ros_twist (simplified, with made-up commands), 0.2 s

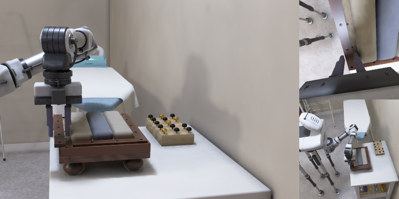R 474 -223 103, 0 0 -100, 100 1 0, 28. Base. Camera 464 -1185 384, 24 95 -20, 97 -24 2

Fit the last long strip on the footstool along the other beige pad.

twist: {linear: {x: -0.035, y: 0.083, z: 0.066}, angular: {x: 0.00, y: 0.00, z: 0.00}}
gripper: {position: 0.028}
cmd_vel: {linear: {x: 0.000, y: 0.000}, angular: {z: 0.00}}
